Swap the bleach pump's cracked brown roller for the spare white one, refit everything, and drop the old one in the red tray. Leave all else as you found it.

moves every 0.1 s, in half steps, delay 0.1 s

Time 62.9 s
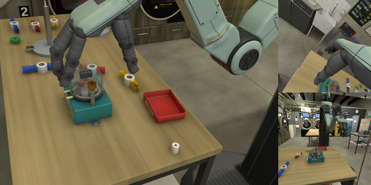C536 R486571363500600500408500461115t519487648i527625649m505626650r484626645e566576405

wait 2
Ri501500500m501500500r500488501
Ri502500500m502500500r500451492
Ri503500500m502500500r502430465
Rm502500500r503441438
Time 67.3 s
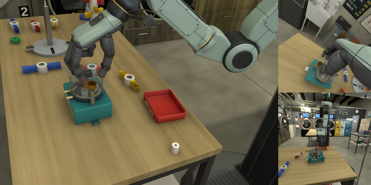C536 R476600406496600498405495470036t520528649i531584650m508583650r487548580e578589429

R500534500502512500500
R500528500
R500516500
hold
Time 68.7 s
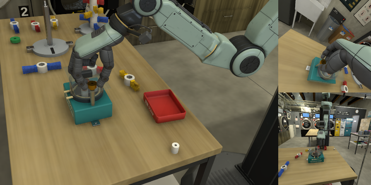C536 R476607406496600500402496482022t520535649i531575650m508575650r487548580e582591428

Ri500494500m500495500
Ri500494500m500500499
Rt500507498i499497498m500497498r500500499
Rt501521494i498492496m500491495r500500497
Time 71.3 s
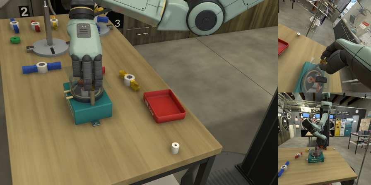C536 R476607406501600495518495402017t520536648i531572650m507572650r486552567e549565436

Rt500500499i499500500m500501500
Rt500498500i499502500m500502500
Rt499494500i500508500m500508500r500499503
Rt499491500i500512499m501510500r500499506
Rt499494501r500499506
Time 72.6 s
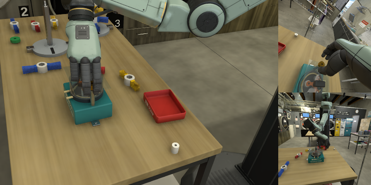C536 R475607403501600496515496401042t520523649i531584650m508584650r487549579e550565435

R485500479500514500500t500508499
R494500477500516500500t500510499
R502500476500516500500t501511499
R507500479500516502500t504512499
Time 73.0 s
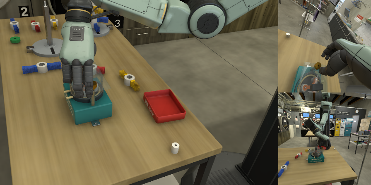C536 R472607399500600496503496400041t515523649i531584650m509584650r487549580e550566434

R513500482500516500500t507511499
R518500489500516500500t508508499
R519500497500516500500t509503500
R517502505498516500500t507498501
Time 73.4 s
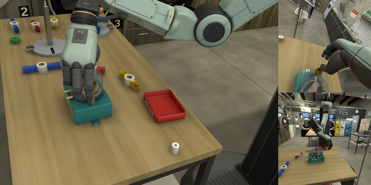C536 R475606396499600496492496400027t519537647i531584650m509584650r487549580e555571432

R515500510498516500500t502495501
R510500516500516500500t498493501
R505502519500514500500t497491501
R499502522500514500500t496488502
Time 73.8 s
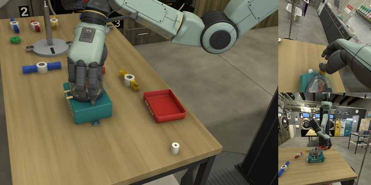C536 R478606398499600496480495402027t524538647i531584650m509584650r487549580e560576433

R492502523500516500500t495487502
R482502521500516500500t493487502
R477502519500514500500t491488501
R474500512500514500500t490493500
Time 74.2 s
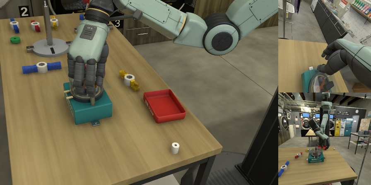C536 R476607402499600495469495405040t525525649i531584650m509584650r487549580e563578435

R473500504500514500500t491499499
R476500496502514502500t496503499
R481498491502516502500t500505500
R486498488500516500500t502506500
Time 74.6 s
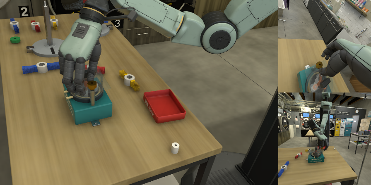C536 R471607403498600496458496409043t514521649i531584650m509584650r487549580e561577435

R490500484500514500500t504507500
R497500481500514502500t505508500
R503500480500516502500t507509499
R511500482500516500500t509509499
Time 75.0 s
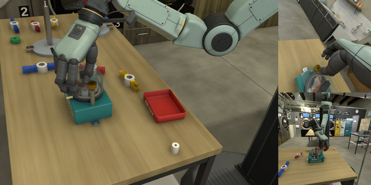C536 R468606400497600496448495415040t512525649i531584650m509584650r487549580e562578433

R517500484500516498500t511507500
R522502491500516498500t512501501
R522502500500516500500t510496501
R519502507500516500500t506493501
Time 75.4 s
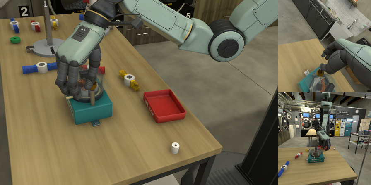C536 R471606397497600497439496421028t521537647i531584650m509584650r487549580e566581431

R516502515500516500500t502492501
R509502518500514500500t498493501
R503500521500514500500t496494501
R498500524500516500500t494493501
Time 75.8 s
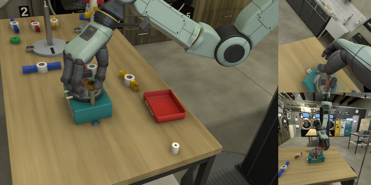C536 R474606400497600497430495429033t527532648i531584650m509584650r487549580e572585431

R492502523500516500500t493494501
R484502522500514500500t491496501
R479500517500514500500t491500500
R476500510502514500500t492504499
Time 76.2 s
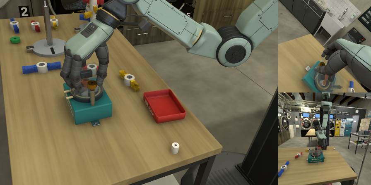C536 R472606405497600497422495438043t522521650i531584650m509584650r487549580e573586432

R475500502502514500500t494507499
R476498496500514502500t497508499
R482498489500514502500t500509499
R486498484500516500500t503509499
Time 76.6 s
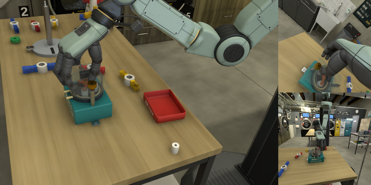C536 R468607406496600498415496447041t513523649i531584650m509584650r487549580e572585432

R491498480500516500500t505509499
R499498480500514500500t507507499
R507500481500514500500t509504500
R513502484500516500500t509499501
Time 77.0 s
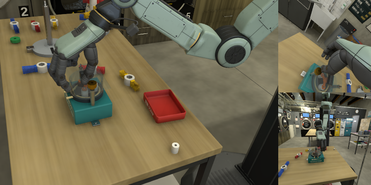C536 R466606403496600498410496457029t513535647i531584650m509584650r487549580e571585429

R518502489500516500500t509495502
R521502495500516500500t507492502
R522502503500516500500t504490502
R518502511500516500500t500489502
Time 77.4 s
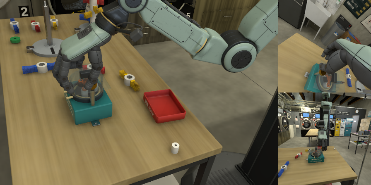C536 R469606401496600498405495468028t525537647i531584650m509584650r487549580e575587427

R516502517500514500500t497489502
R511502522500514500500t495491501
R504502523502514498500t493493501
R499500516502508498500t492496500
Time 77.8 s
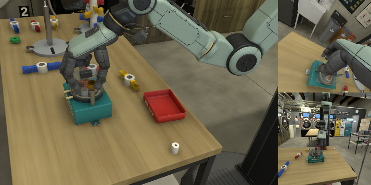C536 R472606404495600498402495479040t526525649i531584650m509584650r487549580e579589427

R499500508500502500500t492500499
Rt494503499
Rt497505499
Rt499506499
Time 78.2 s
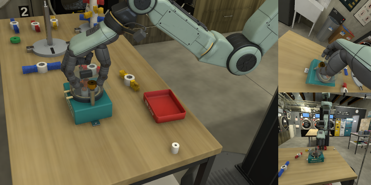C536 R472606406495600499402495482043t517522649i531584650m509584650r487549580e579589428

R506500499t500507499
R512500502t501508499
R514500502t501507499
R514500502t502505500
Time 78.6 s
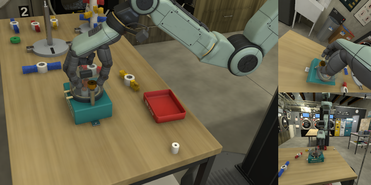C536 R474606406495600499402495482036t517528648i531584650m509584650r487549580e581590428

R510500502t502501500
Rt502498501
hold
hold
Rt500503500i500497500m500497500
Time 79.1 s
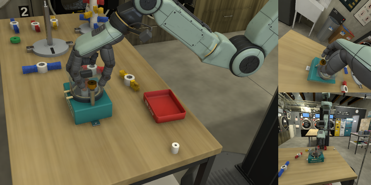C536 R476606406495600499402495482036t519529649i531584650m509584650r487549580e582591428

Rt500506500i500496500m500495500
Ri500496500m500495500
Rt500505500i500496500m500495500
Rt500504500i500496500m500495500
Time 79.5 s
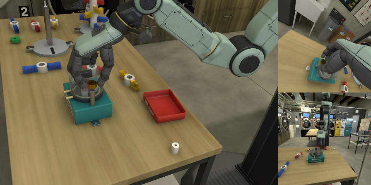C536 R476606406496600499402495482026t520534649i531579650m509579650r487549580e582591428

Rt500499500i500496500m500495500
Rt500499500i500495500m500495500
Ri500495500m500495500
Ri500495500m499500500
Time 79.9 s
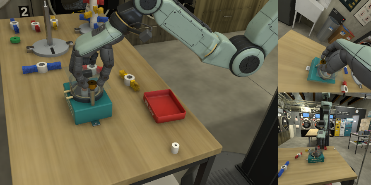C536 R476606406495600499402495482021t520534649i531574650m509573650r487549580e582591428

Ri500498500
Rt500507498i499498499m500496498r500500499
Rt501512497i499496498m500493498r500500496
R500500500500486500500m500494498
R500496500500456500500t501511498i499495499r500500496
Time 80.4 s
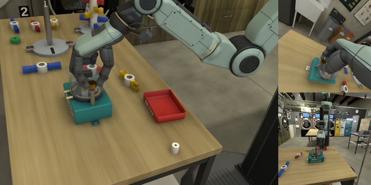C536 R476606406496600499402495480017t519536648i531572650m508572650r487549577e582591428

R500494500500432500500t501512497m500494497r500500497
R500494500500424500500t500513496i499494498m500493497r500500497
R500494500500422500500t500514496m500492497r500501497
R498494500498420500500r500501497
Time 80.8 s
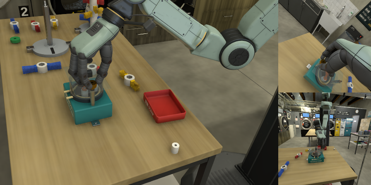C536 R476606406497600498424496435016t520537649i531571650m508572650r487549573e576588432

R498494500498418500500r500501497
R500494500500416500500t500515496r500501497
R500494500500420500500
R500494500500426500500r500501498
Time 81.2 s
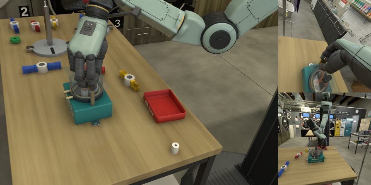C536 R476606406499600496477496403016t521537649i531571649m508571650r487550569e562578437

R500494500500432500500
R500494500500454498500
hold
R500494498500498500500
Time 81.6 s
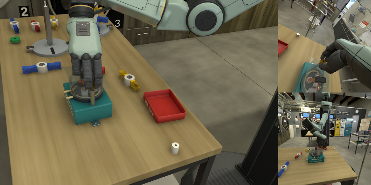C536 R476606406501600496518496402015t521537649i531571650m508571650r487551568e549565436

hold
R500494500t498512497i499495499m499494497r500501500
Rt499505499i499498500m500497499
Rt500499500i500501500m501500500r500499500
Rm500501500r500499500
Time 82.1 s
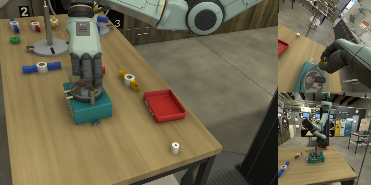C536 R476606406501600496518495402016t521536649i531572650m508571650r487552568e549564436

Rm500501500
Rt500499500i500501500m500502500
Rt500498500i500503500m500503500
Rt500494500i500507500m500507500r500499502
Rt499492500i500510500m500510500r500499506
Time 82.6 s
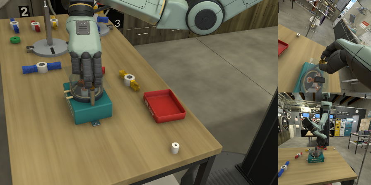C536 R475605406501600496518496402020t521534649i531574650m508574650r487551568e549564436

Rt499495500r500499506
Rt499499500r500499507
Ri499501500r500499506
R500500498r500499505
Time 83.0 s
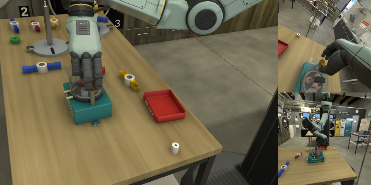C536 R476605406501600496518496402036t520528649i531583650m508583650r487549574e549564436

R502502488500508500500
R502504476500518500500
R496504477500528500500
R484502485500538500500
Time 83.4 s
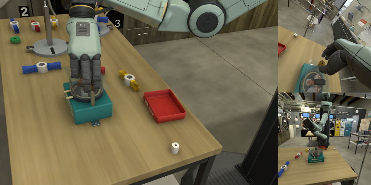C536 R476606404501600496511496401038t519527649i530583650m508583650r487548579e551567435

R478502488500542500500t500505499
R478502486500542502500t500507498
R482502483500542502500t500509498
R487500482498544500500t501510498
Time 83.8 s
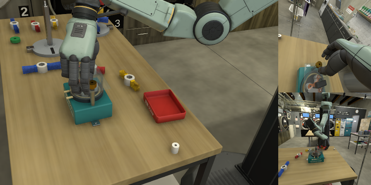C536 R471606402499600496481496402042t518522649i530583650m508583650r487548579e556572435

R493500483498544500500t503511499
R499500484500544502500t506511499
R504500488500544502500t507507500
R507500493500544500500t508503500
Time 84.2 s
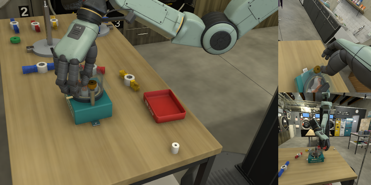C536 R469606399498600496451496413032t515532647i530583650m508583650r487548579e562578433

R510500500500544500500t507498501
R512502502500544500500t505495501
R511502508500544500500t502494501
R508500513502542500500t500493501
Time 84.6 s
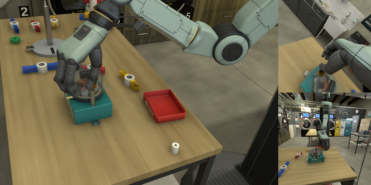C536 R471606398497600497425495434029t523536647i530583650m508584650r487548579e570584430

R507500519502542500500t498492502
R506500523500542500500t496491502
R504500527500542500500t494491502
R502502529502542500500t492492501
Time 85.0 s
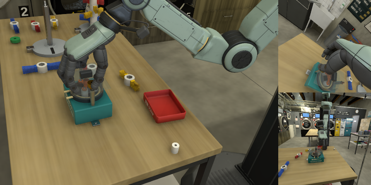C536 R472606402496600498408495462033t526532648i530583650m508584650r487548579e577588428

R508504524502528500500t491495500
R518504513t491499499
R517504505t495502499
Rt501504499
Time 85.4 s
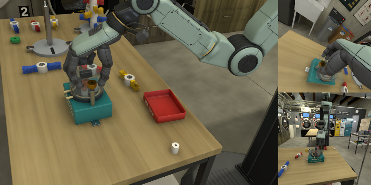C536 R474606406495600499402495482041t518524649i530583650m508584650r487548579e581590428

R502500498t503504500
hold
hold
Rt501501500
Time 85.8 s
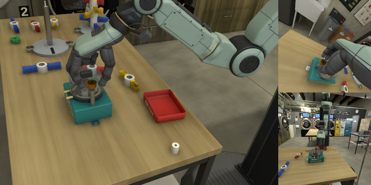C536 R475606406495600499402495482037t519528649i530583650m508584650r487548579e582591428

hold
hold
R488498498
R476498498
R477498504
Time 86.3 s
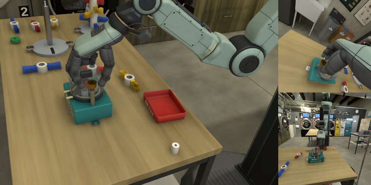C536 R475606406496600499402495481036t519528649i530583650m508584650r487548579e581590428

R482498511
R482500513t499507499
R478500511t499509498
R475500504t499512498
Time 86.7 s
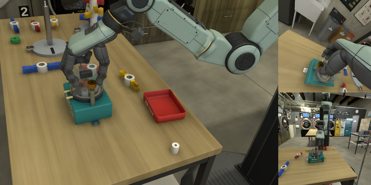C536 R471606408496600499402496481044t520521650i530583650m508584650r487548579e578589428

R475500494t501514498
R480498485t504514498
R487498478t507511499
R496498475t507506500
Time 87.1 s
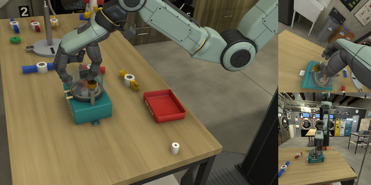C536 R466606408496600499402496481034t514530648i530583650m508584650r487548579e575587428

R504502476t507501501
R511502480t505497501
R517502484t503495501
R519502493t501493501
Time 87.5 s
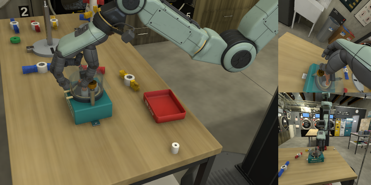C536 R466606403495600499402495481027t522537647i530583650m508584650r487548579e575586426

R522500501t499491502
R521500507t497491502
R518502515t495490502
R511502520t494490501
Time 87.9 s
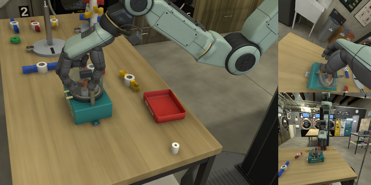C536 R470606402495600499402495481030t525534648i530583650m508584650r487548579e578588426

R504500525t493492500
R496500526t492496500
R488500522t492500499
R483500518t494504499
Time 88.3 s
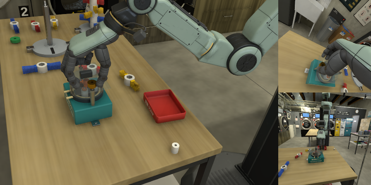C536 R472606406496600499402495482043t522521649i530583650m508584650r487548579e579589427

R478498511t496506499
R477498502t499508499
R479500493t501508499
R482498485t504509500
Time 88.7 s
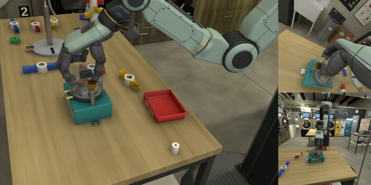C536 R468606409496600499402496482042t514522649i530583650m508584650r487548579e576588428

R489500480t505507500
R495500479t506504500
R504502476t508502500
R512502478t508498501
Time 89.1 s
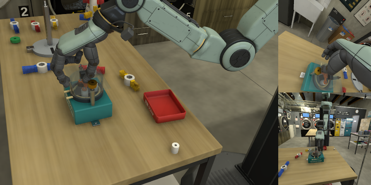C536 R465606405496600499402496481031t514534647i530583650m508584650r487548579e574586427

R519502483t506495502
R521502493t503493502
R522502501t500492501
R519500507t498493501
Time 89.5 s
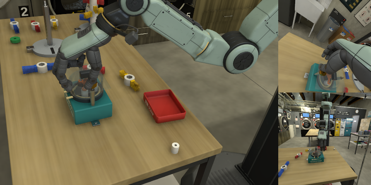C536 R468606401496600499402495481031t524533648i530583650m508584650r487548579e576587426

R516500513t497494501
R509500518t496496500
R507500521t495498500
R514502516t495500499
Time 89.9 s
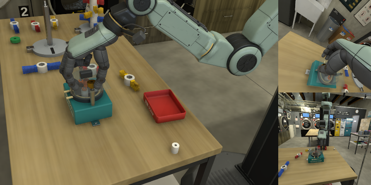C536 R472606404495600499402495482039t524525650i530583650m508584650r487548579e579589427

R519504509t495502499
R516502503t499503499
R508500499
Rt501502500
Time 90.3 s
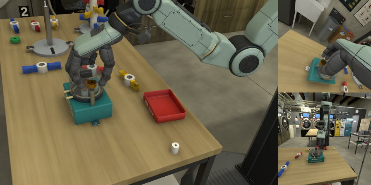C536 R475606406495600499402495482038t518526648i530583650m508584650r487548579e582591428

hold
hold
Rt501502500i500497500m500495499
Rt501504500i500496500m500494499
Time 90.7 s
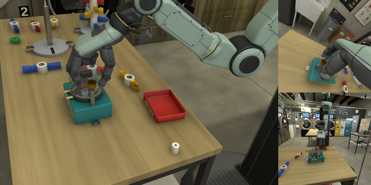C536 R476607406496600499402495481036t519528648i530583650m508584650r487548579e582591428

Ri500496500
Rt500504500i500496500m500495500
Rt500503500i500496500m500496500
Rt500503500i500496500m500496500
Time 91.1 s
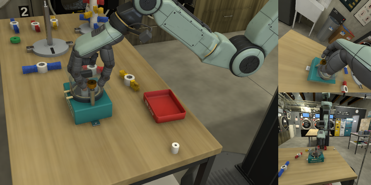C536 R476606406496600499402495481027t520532648i530579650m508577649r487548579e582591428

Rt500504500i500496500m500495500
Rt500504500i500496500
Rt500499500i500496500m500501500
Ri500496500
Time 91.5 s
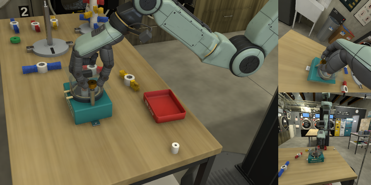C536 R476606406495600499402495481020t520535649i530574650m509573650r487548579e582591428

Ri500495500
Rt500505499i500499499m500497499
Rt500510498i499498498m499494498r500501497
Rt500509499i499499499m499495499r500500496
